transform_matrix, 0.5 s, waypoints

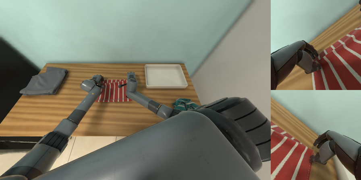R 614 -177 836, 32 -11 -94, 89 -31 34, 39, tips 17 19 123, 26 74 125, 6 75 124, -15 74 121. L 684 72 829, 23 -9 -97, -91 34 -25, 29, tips 17 -24 124, 26 -70 124, 6 -69 124, -14 -67 121. Base. Head -22 58. Camera 114 -26 1486, 49 -20 -85, -38 -93 0
right matrix: 0.328 0.887 0.324 0.614 0.945 -0.310 -0.108 -0.177 0.004 0.342 -0.940 0.836; gripper: 0.039; thumb: 0.017 0.019 0.123; index: 0.026 0.074 0.125; middle: 0.006 0.075 0.124; ring: -0.015 0.074 0.121
left matrix: -0.347 -0.908 0.234 0.684 -0.938 0.336 -0.088 0.072 0.001 -0.250 -0.968 0.829; gripper: 0.029; thumb: 0.017 -0.024 0.124; index: 0.026 -0.070 0.124; middle: 0.006 -0.069 0.124; ring: -0.014 -0.067 0.121
base: 0.000 0.000 0.000
head: -0.385 1.011

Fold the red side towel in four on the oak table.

right ring: -0.015 0.075 0.121
left matrix: -0.348 -0.908 0.234 0.690 -0.938 0.336 -0.087 0.070 0.001 -0.250 -0.968 0.831; gripper: 0.032; thumb: 0.017 -0.022 0.123; index: 0.026 -0.071 0.124; middle: 0.006 -0.071 0.125; ring: -0.015 -0.071 0.121
head: -0.383 1.011
